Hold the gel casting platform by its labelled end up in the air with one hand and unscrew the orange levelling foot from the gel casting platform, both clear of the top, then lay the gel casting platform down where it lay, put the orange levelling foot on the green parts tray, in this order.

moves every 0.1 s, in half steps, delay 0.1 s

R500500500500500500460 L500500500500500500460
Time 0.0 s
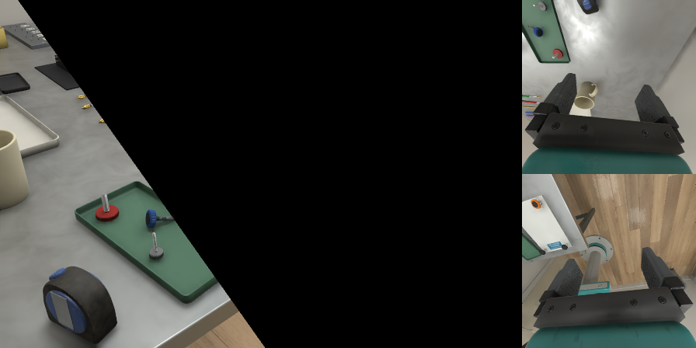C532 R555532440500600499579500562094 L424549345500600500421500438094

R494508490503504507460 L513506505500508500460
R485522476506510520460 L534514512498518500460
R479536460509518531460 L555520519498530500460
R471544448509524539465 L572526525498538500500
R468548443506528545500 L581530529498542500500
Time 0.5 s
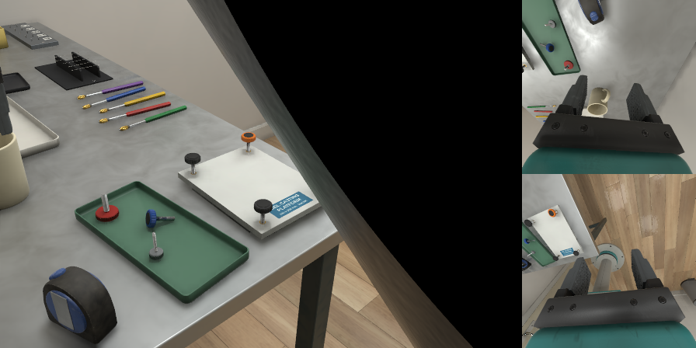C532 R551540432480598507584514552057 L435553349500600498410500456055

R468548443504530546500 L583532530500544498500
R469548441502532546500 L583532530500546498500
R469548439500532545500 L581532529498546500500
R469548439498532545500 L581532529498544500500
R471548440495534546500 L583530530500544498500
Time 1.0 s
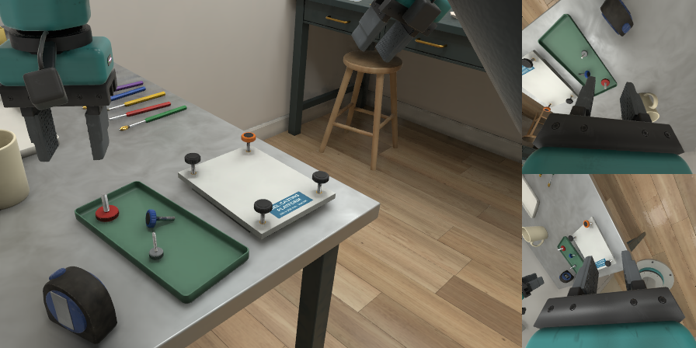C532 R541554414443579521582553523040 L460563358500600497400500502042

R469550439493534546500 L583532530502544499500
R469552437492534543500 L581532529502544499500
R467552431490532543500 L581532529500546500500
R468554433488532542500 L581532529500544500500
R468556433488530542500 L581534529502542499500
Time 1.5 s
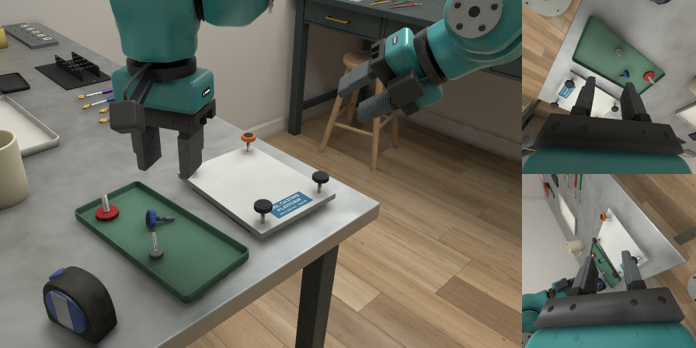C532 R534567398426557535560580496040 L481571365500600498408501540042

R467558431490530543500 L580536529502542499500
R469556429492526541500 L576534528502542500500
R474552434495522538500 L570534525502538500500
R478544446497518532500 L559528520502532499500
R481536459498512524500 L545522517500526498500
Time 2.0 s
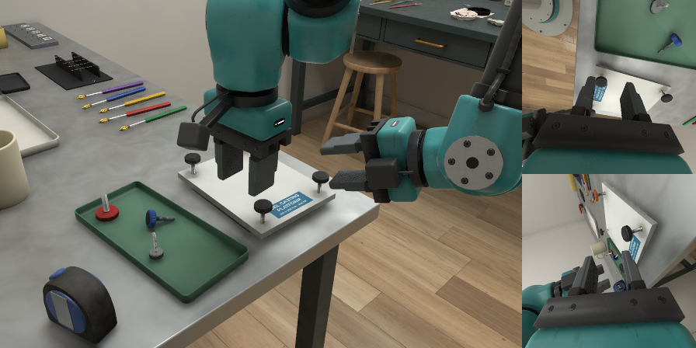C532 R526581381420532550525595480040 L501580372500600500429500571042

R487520474501506515500 L526512510500514498500
R494508490501502506500 L511506505500506500500
R499502498
L500500500
hold
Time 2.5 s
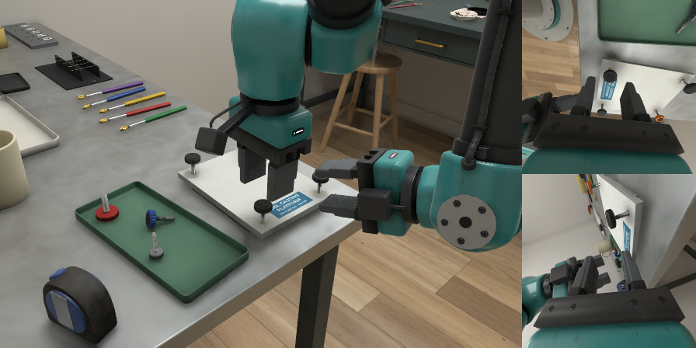C532 R525584377419526553518596480040 L505582373500600500434500575042

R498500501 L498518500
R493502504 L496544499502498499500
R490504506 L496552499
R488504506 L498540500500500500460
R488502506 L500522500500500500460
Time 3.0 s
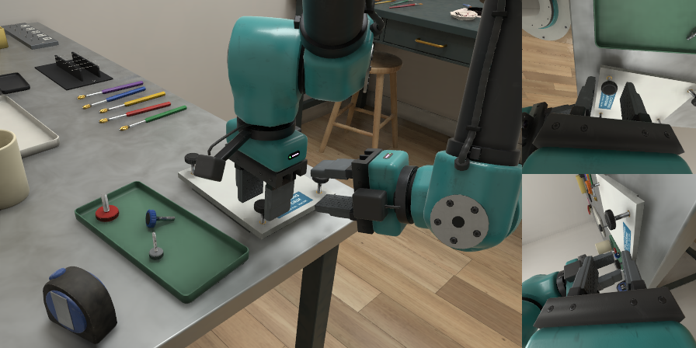C532 R523584378419527553518596480040 L504591373500600500434500575042

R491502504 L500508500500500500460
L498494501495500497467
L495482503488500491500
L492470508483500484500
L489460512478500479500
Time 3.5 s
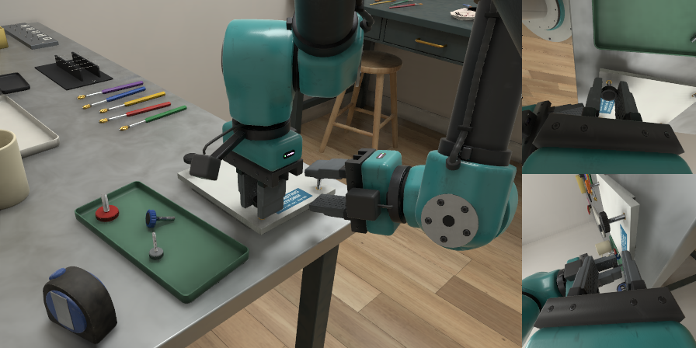C532 R522585379419527553518596480040 L503587374509599491434513574024

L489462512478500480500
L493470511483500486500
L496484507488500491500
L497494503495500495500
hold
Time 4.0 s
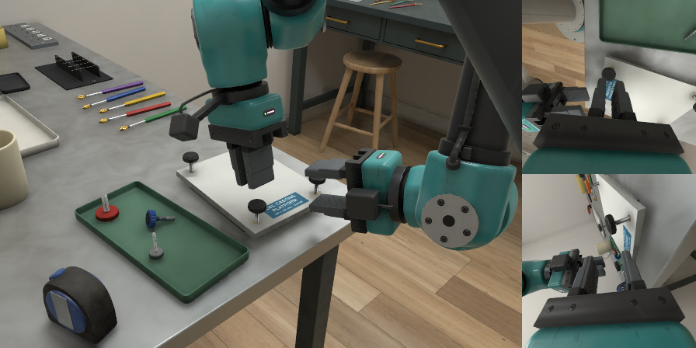C532 R522585379419527553518596480040 L501582376519596480436528572000

hold
hold
L500504498505500505540
L501508494512502511540
L502508492517504514540
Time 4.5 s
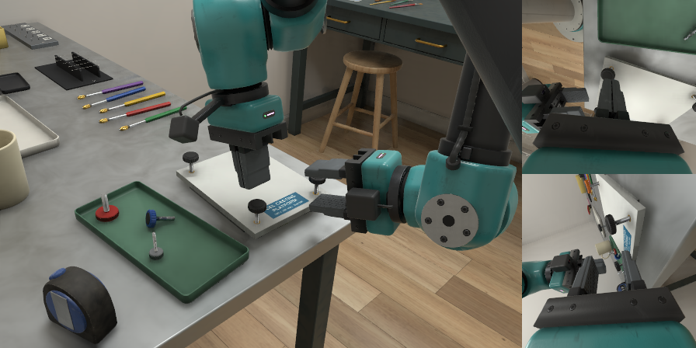C532 R522585379419527553518596480040 L501583376515598484436522573009

L502510490519504517533
L505512489520504519500
L504514491521504517500
L503524495512502509500
L500532498503500503500
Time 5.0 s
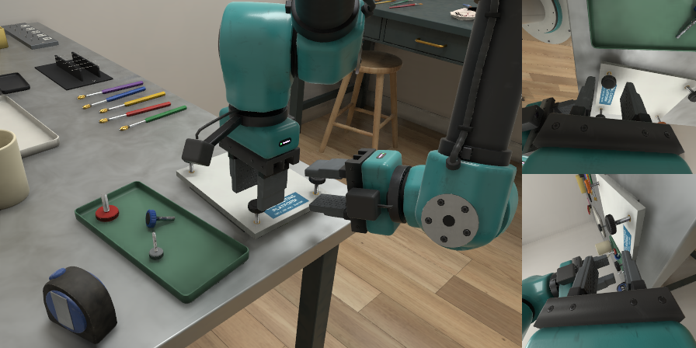C532 R522585379419527553518596480040 L502587374501600500437501578042

L500532500
L500520500
L500510500
hold
L500500500
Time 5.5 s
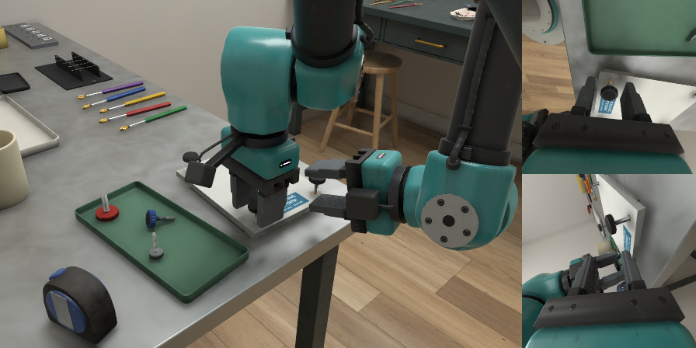C532 R522585379419527553518596480040 L502592373500600500437501577042

L500500500500500500460
L500500500500500500460
L500500500500500500460
hold
hold
hold
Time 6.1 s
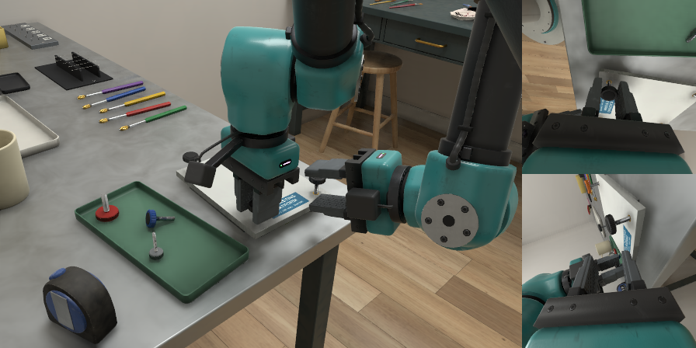C532 R522585379419527553518596480040 L502592373500600500437501577023

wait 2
R498500500 L498488501495500495500
R496500499500502500500 L495476505486500489500
R494500499500504500500 L491466510479500485500
R493500496500506500500 L491462512477500482500
R493500496 L491464512479500483500
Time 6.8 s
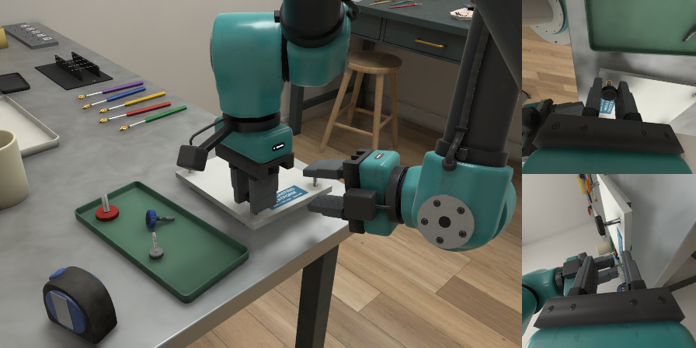C532 R521585379421526555518596479040 L501586375511598486438518576023

R496500499498502500500 L491474510485500486500
L494486507
hold
L500498500500500500500
hold
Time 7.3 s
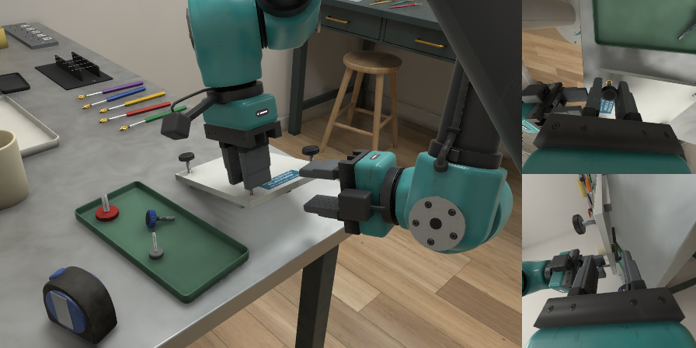C532 R520585378421527555518596478040 L500582376517596479439527575023

R498500501500500500496
R486504509
R473508518
R460512530502500500500
R453514534
R461512528
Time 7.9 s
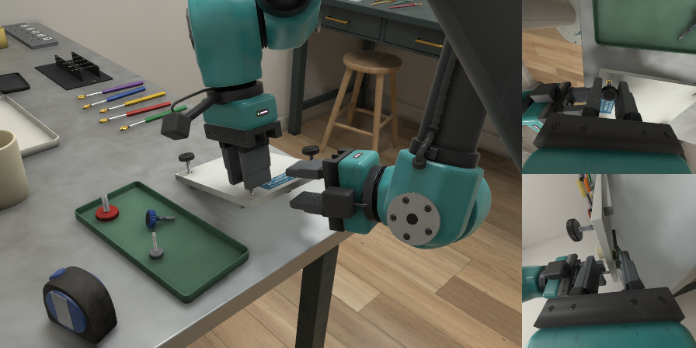C532 R513587383421526556517596479036 L500582376517596479439527575023

R471510518
R486504509
hold
hold
R500500500500500500464
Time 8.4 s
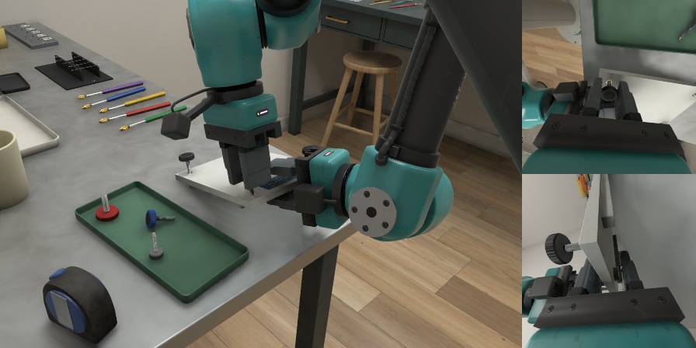C532 R508588387421526556518596479036 L500582376517596479439527575023

hold
hold
hold
hold
hold
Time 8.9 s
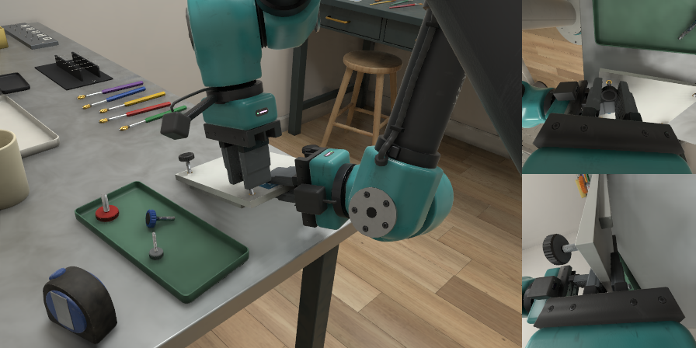C532 R508589387421527555518596479010 L500582376518596479439527575023

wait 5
R500496500
hold
hold
hold
L500500500500500502517
hold
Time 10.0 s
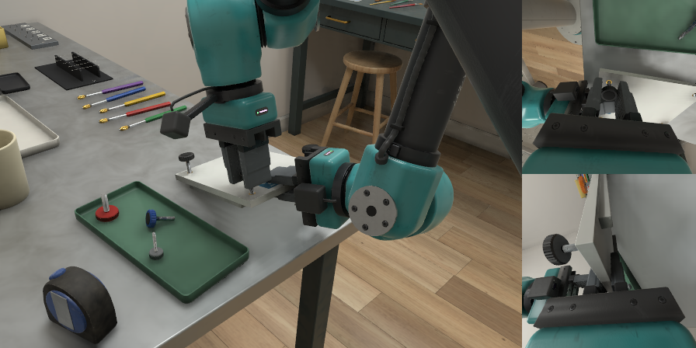C532 R508589387421527555518596479010 L500582376518596479439528574023

hold
hold
R500494500503500503500 L500486502504510499500
R500488498507500506500 L497458503511526498500
R501480496510498509500 L497442514517552498500
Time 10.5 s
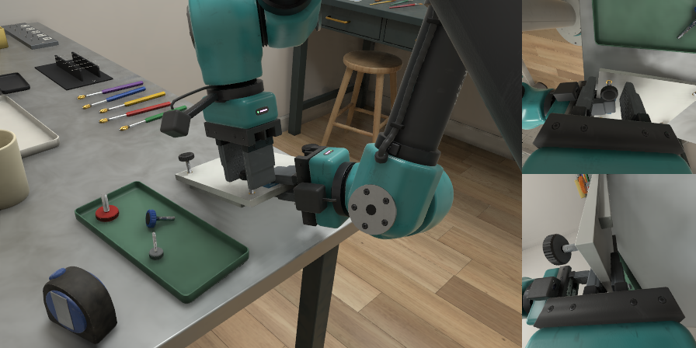C532 R508588387421526556517596479010 L500580377516597480444526579040

R503474497514498511500 L498448534522580495500
R503470495513498513500 L501462558524598495500
R504472493514496511500 L498474578523604497500
R506474491514494511500 L497480592521604499500
R507476487512492511500 L493482599518604500500
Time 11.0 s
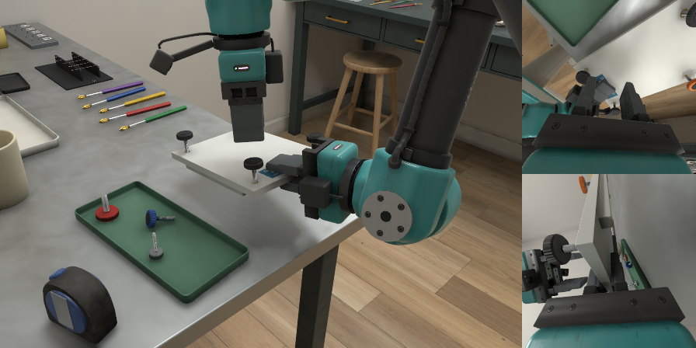C532 R509580385417511555508599491010 L499568394507599491531506595040

R508476483510490511500 L492478597516602502500
R508478483510490509500 L489478584514600503500
R510482484508490508500 L488478569511596505500
R507486487506492508500 L489480547507580506500
R506490491505496505500 L493486529505558503500
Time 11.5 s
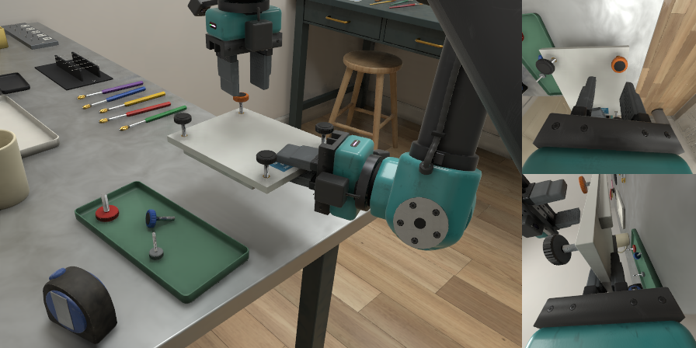C532 R511576381412502547501600499010 L496562415500600499594500535040

R503492497 L495492513504530501500
R500496500503500503500 L497500503502510500500
L500500500
hold
L500506500500498500496
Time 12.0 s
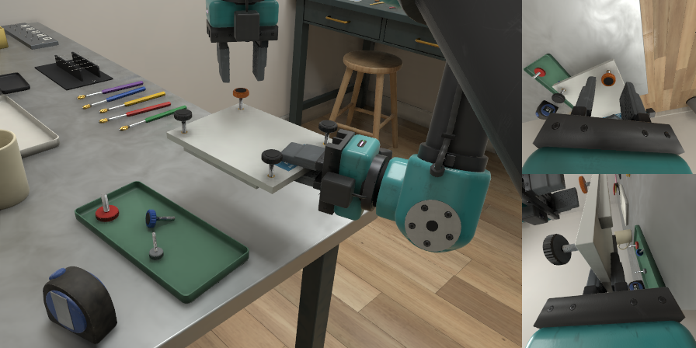C532 R512575380412500547501600500010 L495561416500600501598500521040

L500526500498498500500
R500498500503500503500 L498542500499500498500
L498538500
L500522500
L500510500
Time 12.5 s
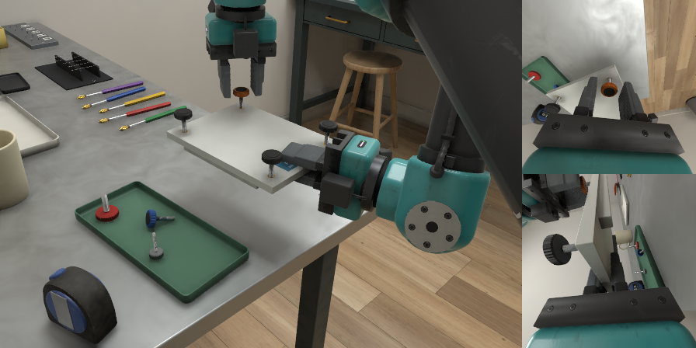C532 R512575380412500547500600501010 L495568416501600500598499521036

L498504500
L500500500500500500478
hold
L500500500
hold
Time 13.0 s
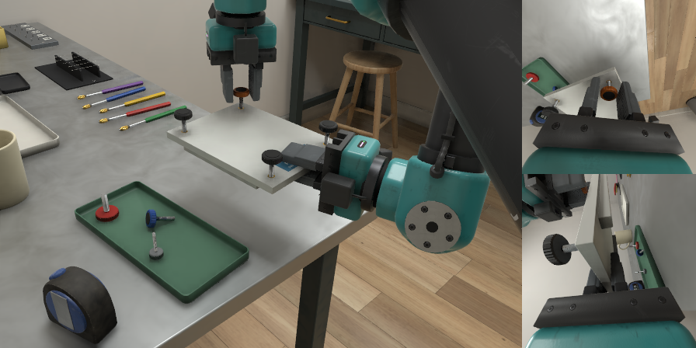C532 R512575380412500547500600501010 L495569416501600500598499521024

L500502500500498500500
L500500500498468500500
L500500500498426500500
L500500500500402500500
L500500500500394500500
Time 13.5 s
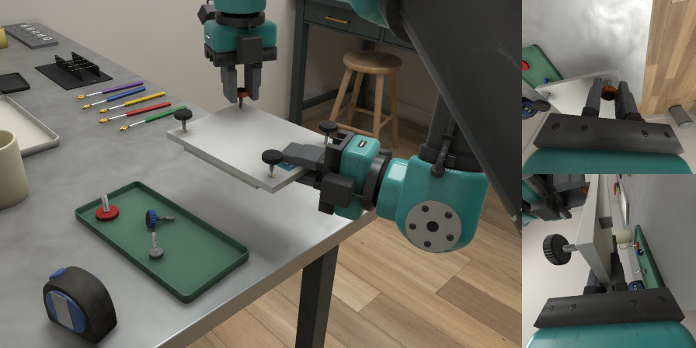C532 R512575380412500547500600500010 L495569416501600500584499555023

L500500500498394500500
L500500500498394501500
L500498500498396501500
L500498498498396500500
L500500498498396500500
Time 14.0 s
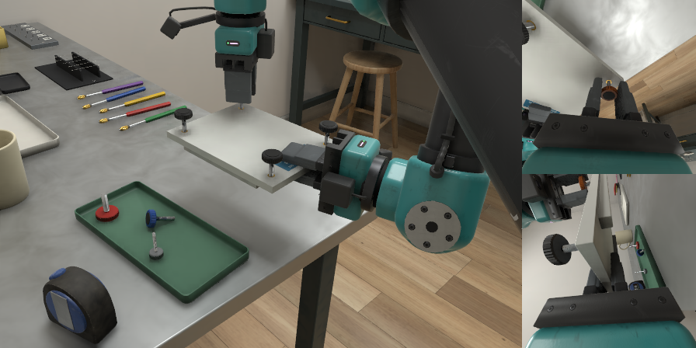C532 R512575380412500547500600500010 L495569416501600500499500600023

L500500500496396499500
L500498500496396499500
L500498500498396500500
L500498500498398500500
L500500500498396500500
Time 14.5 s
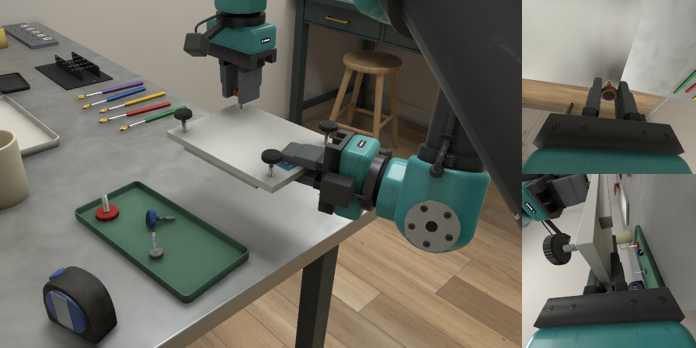C532 R511575380412500547500600500010 L495569416500600500411500545023

L500500500499396498500
L500498500499396498500
L500498500498394500500
L500498500498396500500
L500500500498396500500
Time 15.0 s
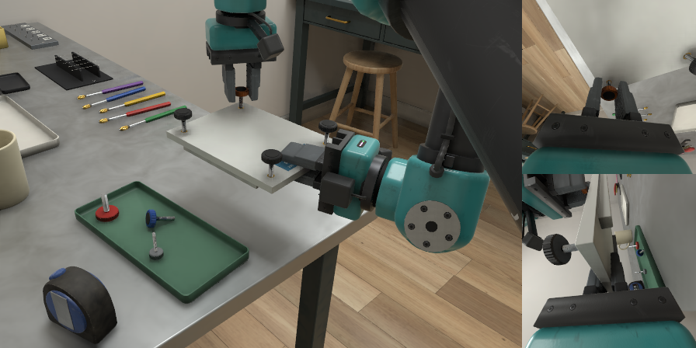C532 R511575380412500547500600501010 L495569416501600500414501449023

L500500500500396500500
L500498500500396500500
L500498500498398500500
L500498500498398500500
L500498500498394501500
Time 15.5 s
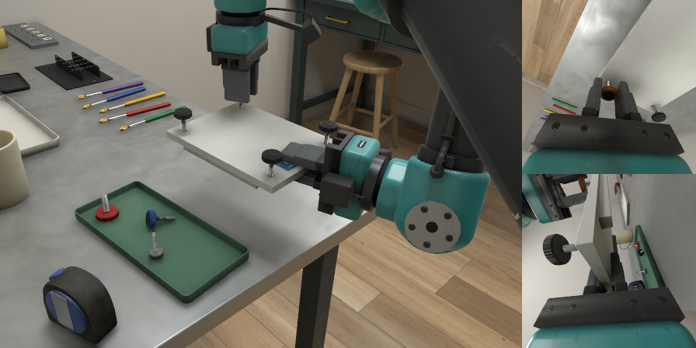C532 R511575380412499547500600500010 L495569416501600501496501400023

L500498500496396501500
L500498500496396499500
L498498500498396500500
L500498500498394500500
L500498500498396500500
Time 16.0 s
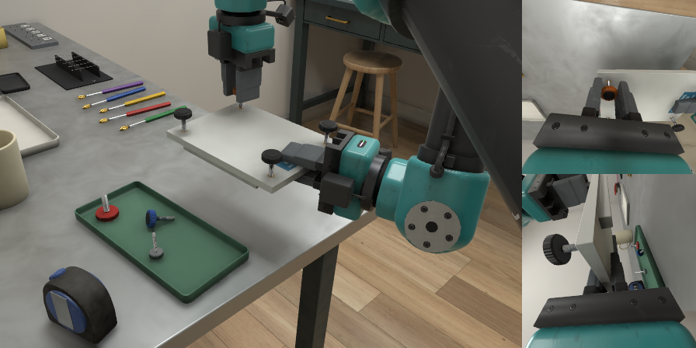C532 R511575380412500547500600501010 L495568416501600500582499442023

L500498500498412500500
L500498500500454500500
L500498500500486500500
hold
hold
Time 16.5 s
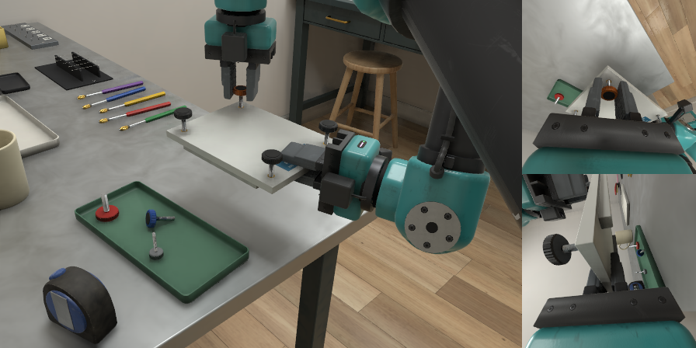C532 R511575380412499547500600501010 L495568416501600500598499480023

L500500500500500500510
hold
hold
hold
L500500500500516500500
